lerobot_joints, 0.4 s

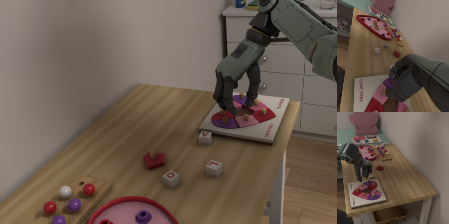R joints 37 -1 101 37 -105 -92, 413 -110 82, 0 -1 -100, 45 89 -1, 33, tips 19 30 149, 31 82 150, 8 82 149, -13 49 78. Torso joints 781. Base. Camera -20 588 561, 61 -61 -51, -75 -65 -13
{"j1.pos": 37.5, "j2.pos": -0.9, "j3.pos": 101.4, "j4.pos": 37.1, "j5.pos": -104.7, "j6.pos": -92.1, "grip.pos": 29, "thumb_x.pos": 19.5, "thumb_y.pos": 30.1, "thumb_z.pos": 148.6, "index_x.pos": 31.0, "index_y.pos": 82.0, "index_z.pos": 150.0, "middle_x.pos": 8.4, "middle_y.pos": 82.1, "middle_z.pos": 149.4, "ring_x.pos": -13.4, "ring_y.pos": 48.8, "ring_z.pos": 78.0, "t1.pos": 780.7, "forward.pos": 0.0, "left.pos": 0.0, "turn_left.pos": 0.0}

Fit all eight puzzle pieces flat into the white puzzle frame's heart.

{"j1.pos": 18.5, "j2.pos": -0.7, "j3.pos": 101.2, "j4.pos": 36.8, "j5.pos": -95.1, "j6.pos": -79.2, "grip.pos": 28, "thumb_x.pos": 19.4, "thumb_y.pos": 30.3, "thumb_z.pos": 148.7, "index_x.pos": 30.8, "index_y.pos": 82.8, "index_z.pos": 150.5, "middle_x.pos": 8.4, "middle_y.pos": 83.0, "middle_z.pos": 149.4, "ring_x.pos": -13.4, "ring_y.pos": 48.3, "ring_z.pos": 79.8, "t1.pos": 780.7, "forward.pos": 0.1, "left.pos": 0.0, "turn_left.pos": 0.0}
